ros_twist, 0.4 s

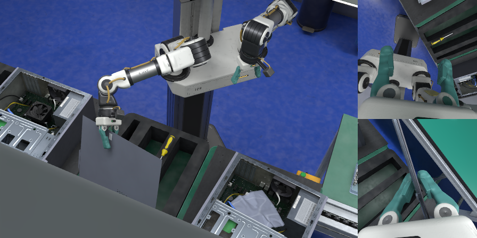R 426 -549 1267, 76 -25 -60, 18 -81 56, 2. L 399 -62 1392, 0 0 -100, 0 -100 0, 72. Camera 1286 -686 2534, -55 24 -80, 36 93 3

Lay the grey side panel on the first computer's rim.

right_twist: {linear: {x: 0.058, y: 0.050, z: -0.004}, angular: {x: -0.29, y: -0.31, z: 0.60}}
right_gripper: {position: 0.000}
left_twist: {linear: {x: 0.000, y: -0.001, z: 0.000}, angular: {x: 0.00, y: 0.00, z: 0.00}}
left_gripper: {position: 0.072}
